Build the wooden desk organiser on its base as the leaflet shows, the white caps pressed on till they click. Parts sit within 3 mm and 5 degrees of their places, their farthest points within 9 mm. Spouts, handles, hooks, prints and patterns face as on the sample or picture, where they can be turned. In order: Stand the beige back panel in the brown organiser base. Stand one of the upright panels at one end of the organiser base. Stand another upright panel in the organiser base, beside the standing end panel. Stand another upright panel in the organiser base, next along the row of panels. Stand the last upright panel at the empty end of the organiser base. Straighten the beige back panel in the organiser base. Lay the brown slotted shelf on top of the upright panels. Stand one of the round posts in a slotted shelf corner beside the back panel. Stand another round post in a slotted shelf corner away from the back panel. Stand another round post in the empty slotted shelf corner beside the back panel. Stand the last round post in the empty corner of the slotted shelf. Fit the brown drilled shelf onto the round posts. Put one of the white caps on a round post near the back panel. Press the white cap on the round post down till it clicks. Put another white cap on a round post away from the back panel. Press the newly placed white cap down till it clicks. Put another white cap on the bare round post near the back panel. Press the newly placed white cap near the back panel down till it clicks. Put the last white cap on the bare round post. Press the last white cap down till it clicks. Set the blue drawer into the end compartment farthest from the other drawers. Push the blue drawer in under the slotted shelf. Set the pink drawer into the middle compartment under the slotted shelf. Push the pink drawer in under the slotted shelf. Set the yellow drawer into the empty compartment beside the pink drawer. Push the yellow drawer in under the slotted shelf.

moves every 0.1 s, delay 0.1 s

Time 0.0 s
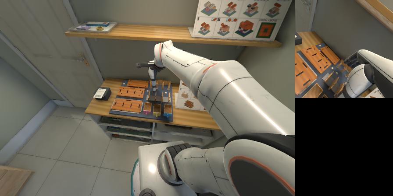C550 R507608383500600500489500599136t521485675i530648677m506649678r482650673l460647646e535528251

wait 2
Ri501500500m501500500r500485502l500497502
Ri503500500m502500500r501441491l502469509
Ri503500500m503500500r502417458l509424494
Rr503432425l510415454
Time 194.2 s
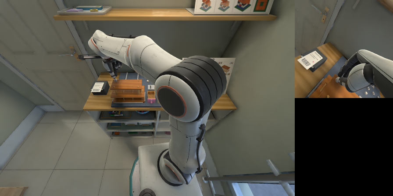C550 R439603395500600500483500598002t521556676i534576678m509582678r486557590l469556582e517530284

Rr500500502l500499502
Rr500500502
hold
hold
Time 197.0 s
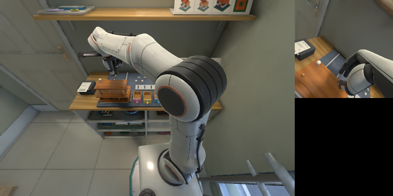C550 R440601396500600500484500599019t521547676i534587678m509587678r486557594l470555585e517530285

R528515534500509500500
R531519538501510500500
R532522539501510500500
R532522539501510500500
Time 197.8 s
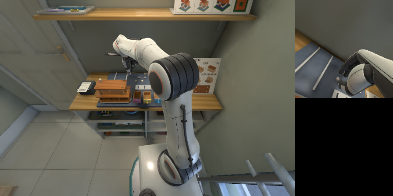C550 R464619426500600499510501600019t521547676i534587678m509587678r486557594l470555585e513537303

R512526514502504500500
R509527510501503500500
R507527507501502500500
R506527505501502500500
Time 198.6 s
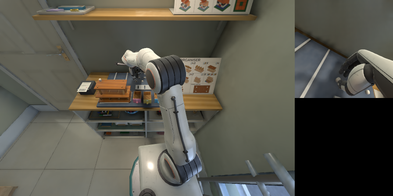C550 R471642435499600500518500598019t521547676i534587678m509587678r486557594l470555585e511543313

hold
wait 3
R500499499
hold
hold
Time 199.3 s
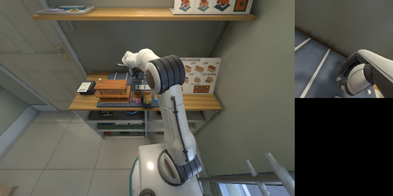C550 R471643435499600500518500598019t521547676i534587678m509587678r486557594l470555585e511543313

hold
R501505499
R501512499
R502515499
R502513499
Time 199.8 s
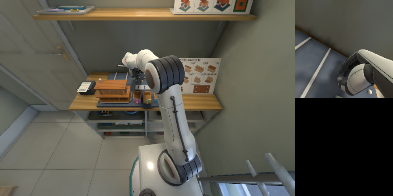C550 R471645435499600500518500598019t521547676i534587678m509587678r486557594l470555585e510544314

R501507500
hold
hold
Rt500501501i500497500m500497500
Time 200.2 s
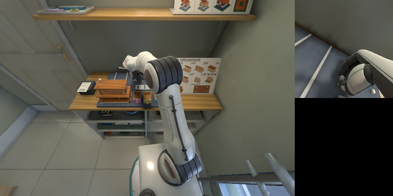C550 R471649435500600500518500598019t521547676i534587678m509587678r486557594l470555585e510545315

Rt500504501i500495500m500495500
Rt500504500m500494500
Rt500506500i500495500m500494500
Rt500501499i500495500m500499499
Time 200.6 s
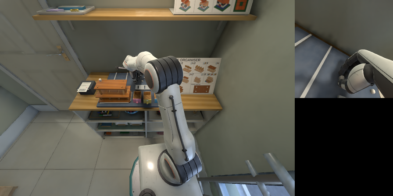C550 R471649435500600500518500598012t521549677i534582678m509583679r486557594l470555585e510545315

Ri500495500m500500499
Rt500503499i499499500m500498499
Rt501508499i499499499m500495499r500500499l501500499
Rt501511498i499498499m500494499r500500496l501501496
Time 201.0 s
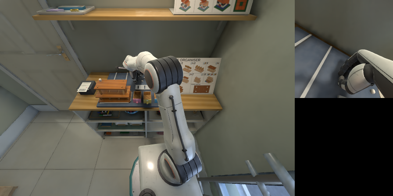C550 R471649435500600500518500598010t521549677i534579678m509582678r486557594l470555585e510544315

R501499499m500495498
Rr500500496l501501496
Ri499496498r500500496l501501496
Rr499500496
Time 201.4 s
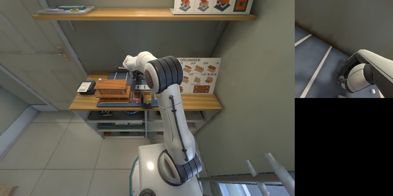C550 R471649435500600500518500598008t522551677i534579678m509582679r486557589l470556580e510544315

Rr499501496l500501497
Rm500495498r500501496l500501497
R501498499r500501496l500501497
R501492499t500510497r500501496l500501497
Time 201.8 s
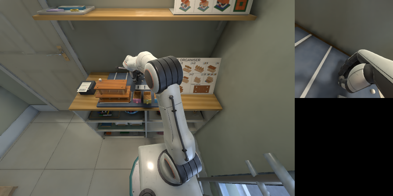C550 R471649435500600500518500598008t522551677i534579678m509581678r486558584l470558576e510544315

R500482499m499494498l500501497
R499468497r499502498
R496459495
R492457491t500510497m500494497r499502499
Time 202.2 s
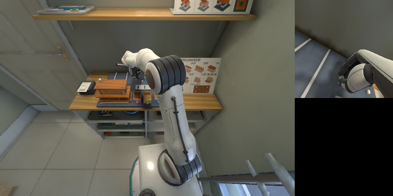C550 R470639435499600500518500598008t522551677i534579678m509581679r486560580l469559572e511543312

R488458487t500511497i499496499
R482460481
R477464477
R471468472
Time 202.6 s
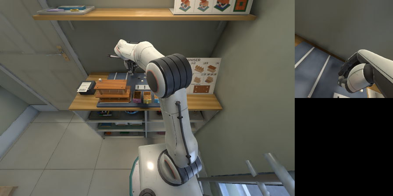C550 R464622428499600501518499598008t521551677i534579678m509582678r485561580l469559572e511538306

R467471467
R463477463
R461481462
R460486460
